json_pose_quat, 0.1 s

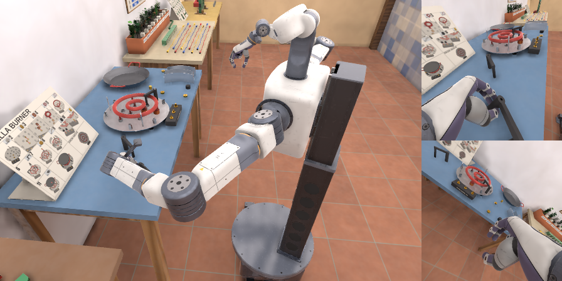R 420 -410 219, 0 0 -100, 94 34 0, 34, tips 15 22 124, 24 71 125, 6 71 125, -10 40 66, -22 40 60. L 536 354 53, -18 -45 -88, -93 36 1, 14, tips 15 -31 124, 24 -60 125, 6 -60 124, -10 -43 56, -22 -42 51. Base. Camera -90 903 819, 36 -69 -63, -89 -46 -1
{"right": {"position": [0.420, -0.410, 0.219], "rotation": [0.000, 0.572, 0.820, 0.001], "gripper": 0.034, "thumb": [0.015, 0.022, 0.124], "index": [0.024, 0.071, 0.125], "middle": [0.006, 0.071, 0.125], "ring": [-0.010, 0.040, 0.066], "little": [-0.022, 0.040, 0.060]}, "left": {"position": [0.536, 0.354, 0.053], "rotation": [0.208, 0.547, -0.799, 0.138], "gripper": 0.014, "thumb": [0.015, -0.031, 0.124], "index": [0.024, -0.060, 0.125], "middle": [0.006, -0.060, 0.124], "ring": [-0.010, -0.043, 0.056], "little": [-0.022, -0.042, 0.051]}, "base": [0.000, 0.000, 0.000]}

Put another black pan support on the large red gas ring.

{"right": {"index": [0.024, 0.072, 0.125], "middle": [0.006, 0.072, 0.125], "little": [-0.022, 0.040, 0.059]}, "left": {"position": [0.534, 0.352, 0.054], "rotation": [0.250, 0.527, -0.796, 0.162], "gripper": 0.000, "thumb": [0.018, -0.053, 0.116], "index": [0.022, -0.049, 0.121], "middle": [0.005, -0.051, 0.121]}}
